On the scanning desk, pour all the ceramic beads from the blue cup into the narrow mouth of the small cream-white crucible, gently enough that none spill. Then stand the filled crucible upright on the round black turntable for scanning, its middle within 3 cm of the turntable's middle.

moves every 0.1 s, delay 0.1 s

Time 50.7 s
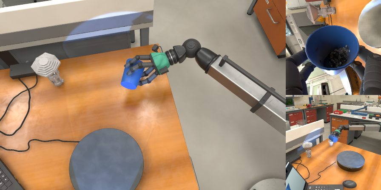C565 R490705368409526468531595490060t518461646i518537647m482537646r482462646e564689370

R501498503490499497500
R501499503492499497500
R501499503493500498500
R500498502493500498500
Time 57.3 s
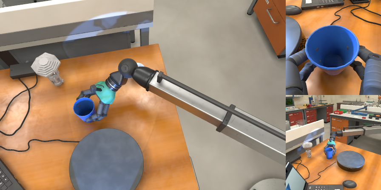C565 R444722336430554453444499583064t519459646i518539647m482539647r482460646e508689352

R500499500t500499500i500501500m500501500r500499500
Rt500498500i500502500m500502500r500498500
Rt500497500i500503500m500503500r500497500
R501499501t500496500i500503500m500503500r500496500
R502499502t500488500i500514500m500514500r500488500
R507499504t500481500i500520499m500520500r500481500
R513500508500501500500t500482500i500521499m500521500r500480500
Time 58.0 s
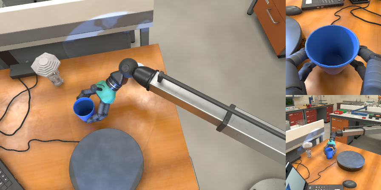C565 R445722336430554453444499583082t519450646i518547647m482548647r482452647e509689353

R524499513500504501500
R534499517499508501500t500494501i500507500
R544497520499515501500
R549496521499520502500t500500501
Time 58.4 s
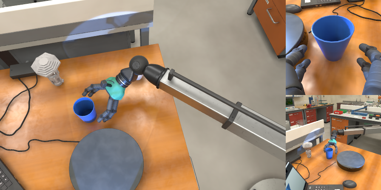C565 R457722343426553459452500588115t519434647i518565646m482564647r482436647e527689353

R544495516499523502500t500501500
R534496509499525502500
R525497501500525501500
R521498496501525501500
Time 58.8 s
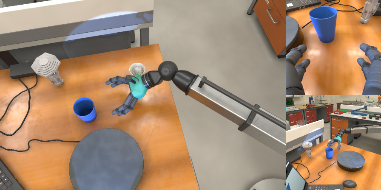C565 R474720350414550488486500599115t519435647i518565647m482565647r482436646e549689340

R527500495501525500500
R538502497500525499500
R545505504499524497500
R546507513499522496500
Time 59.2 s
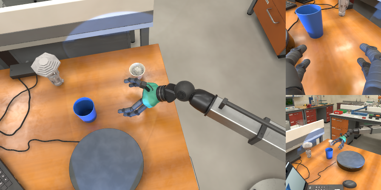C565 R486720349415550517519499598115t519435647i518565647m482565647r482436646e559689325

R540508524498520496500
R532508531498517496500
R521509536498514495500
R512508536497511496500
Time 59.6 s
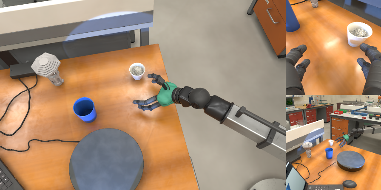C565 R505724361428556541550500587115t519434647i518565647m482565647r482436646e570689323

R505506529498507497500
R502504518499504498500
R501502509
hold
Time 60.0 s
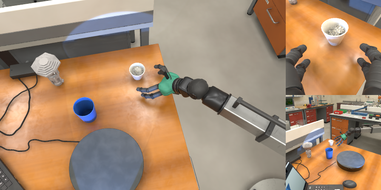C565 R508726372435560546558500582115t519434647i518565647m482565647r482436646e568689330

hold
hold
R496501502t500508500i500492500m500492500r500509500
R491501506t500512500i500488500m500489500r500512500
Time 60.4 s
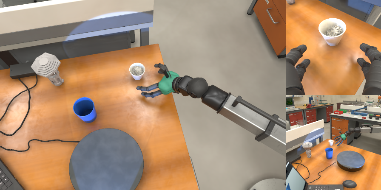C565 R507726373435560546558500582111t519436647i518564647m482563647r482437647e568689330

R485500511i500488500m500489500r500512500
R480499514t500507500i500488500m500489500r500512500
R478500515t500504500i500488500m500489500r500512500
R479500514t500505500i500488500m500489500r500512500
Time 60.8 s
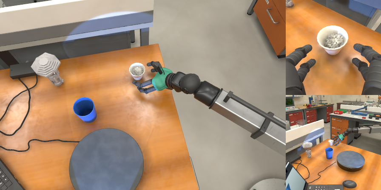C565 R499726379435560546558500582084t519448647i518548647m482549647r482453646e560689336

R484499511t500506500i500488500m500488500r500512500
R490499507t500508500i500488500m500488500r500512500
R496499504t500509500i500488500m500488500r500512500
R499500501t500509500i500489500m500488500r500510500
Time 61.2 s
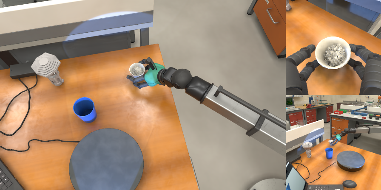C565 R494726382435560546558500582061t519457647i518534647m482535647r482467647e555689339

Rt500511500i500495500m500495500r500505500
Rt500512500i500501500m500495500r500499500
Rt500501499i500495499m500497499r500503499
Rt500503499i500485497m500490498r500510498
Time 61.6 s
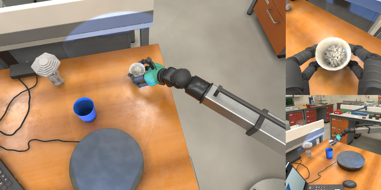C565 R494726382435560546558500582052t519465647i518533647m482529647r482471647e555689339

Rt500507498i500477494m500483495r500517496
Rt500512498i500478494m500483495r500518495
R500499500i500481495r500518495
R500494500e499493501
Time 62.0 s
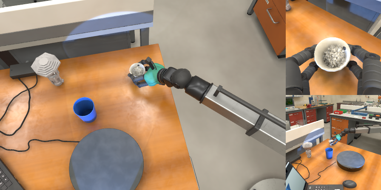C565 R494726382435560546558500582048t519465646i518529646m482526646r482472646e555689339

R500486500t500511498r500518495e499485501
R500479500e500480500
R500475500e501479499
R500475500e501478499
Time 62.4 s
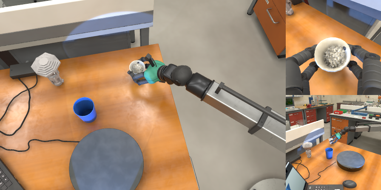C565 R494718382434560546558500582048t519465646i518529646m482526646r482472646e555681339

R501479500e500479500
R500487500e499485501
hold
hold
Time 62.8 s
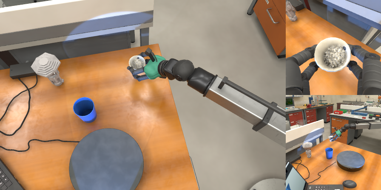C565 R494712382435560546558500582048t519465646i518529646m482526646r482472646e555675339

hold
hold
R499499494
R497499486500499500500
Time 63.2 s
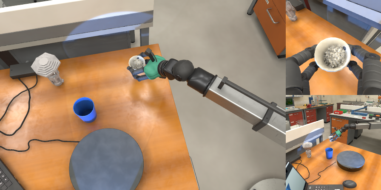C565 R494712381435560546558500582048t519465646i518529646m482526646r482472646e554675338

R494498476501497501500
R491497467501496501500
R488496456501495502500
R486495449501494502500
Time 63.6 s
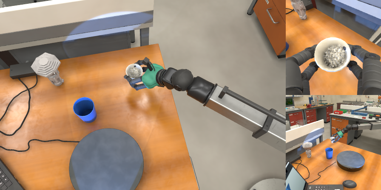C565 R490711367431558543553500585048t519465646i518529646m482526646r482472646e553675327

R485495445501493502500
R485494444501493503500
R485493444501494503500t500513498i500480495m500482495r500520495
R485493444501494503500
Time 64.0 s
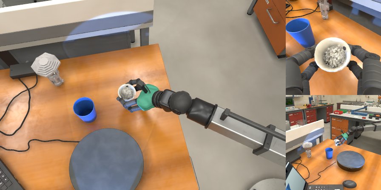C565 R484709345425555538545500589048t519465646i518529646m482526646r482472646e552675313

R485493444502493504500
R485494444502493504500
R485496444501494502500
R485498444500493501500
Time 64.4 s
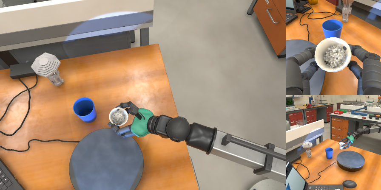C565 R476706317419550531536500593047t519466646i518529647m482526646r482473647e549675289

R485501445499492499500
R485505448498492497500
R487509456498493495500
R490510465498494494500
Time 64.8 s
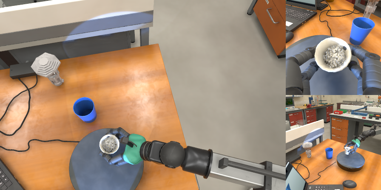C565 R469708294418554521525500597047t519466646i518529647m482526646r482473647e544675275

R493509475498496494500
R496508485499497495500
R498507492499498496500
R499506496499499497500
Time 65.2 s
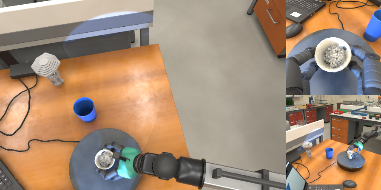C565 R467712285422560516520500598047t519466646i518529647m482526646r482473647e540675270

hold
hold
R500501500
hold
